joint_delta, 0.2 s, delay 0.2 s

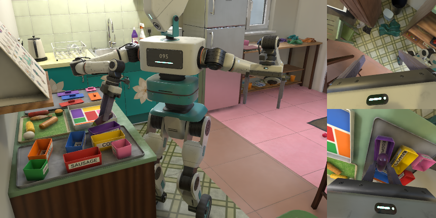R joints 76 46 -76 130 -117 106 -75, 420 -206 114, 33 -18 -93, 47 88 0, 38. L joints 126 122 -85 129 -84 115 -172, 225 499 220, 26 0 -97, 0 -100 0, 128. Torso joints 335. Base. Camera 1418 600 675, -83 -40 -39, -42 91 -2

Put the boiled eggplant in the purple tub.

R494498479513464497515499 L500503497501497497498500 T502
